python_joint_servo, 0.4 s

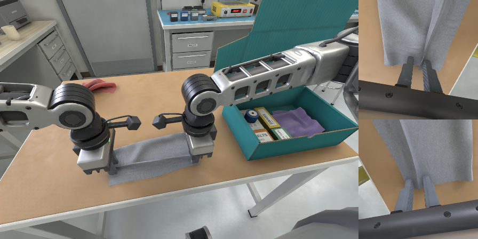R joints 92 43 -103 128 84 -80 3, 322 -130 14, 0 -1 -100, 99 -12 0, 19. L joints 100 31 -111 118 91 -72 -12, 355 88 15, 0 0 -100, -99 12 0, 19. Torso joints 318. Base. Head -17 46. Camera 116 -24 392, 67 -21 -72, -30 -96 0
right.servo_j([1.610, 0.743, -1.804, 2.234, 1.469, -1.399, 0.048])
right.gripper.move(0.019)
left.servo_j([1.748, 0.541, -1.935, 2.055, 1.583, -1.261, -0.204])
left.gripper.move(0.019)
torso.move(0.318)
base.move(0.000, 0.000, 0.000)
head.move(-0.300, 0.801)

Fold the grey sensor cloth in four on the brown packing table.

right.servo_j([1.602, 0.752, -1.806, 2.249, 1.467, -1.392, 0.055])
right.gripper.move(0.029)
left.servo_j([1.746, 0.547, -1.939, 2.075, 1.578, -1.260, -0.189])
left.gripper.move(0.029)
